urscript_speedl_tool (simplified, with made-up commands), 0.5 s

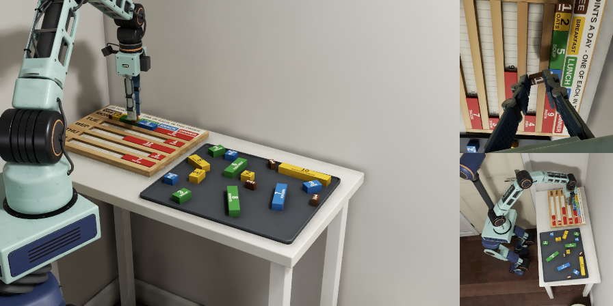R -266 761 1730, -1 100 -1, 21 1 98, 25. Base. Camera 845, 1 46 89, 100 -1 0

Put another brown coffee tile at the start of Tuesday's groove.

speedl(in_tool([0.188, 0.045, 0.020, -0.01, 0.00, 0.56]), a=5)
rq_move(229)
set_base([0.000, 0.000, 0.000])
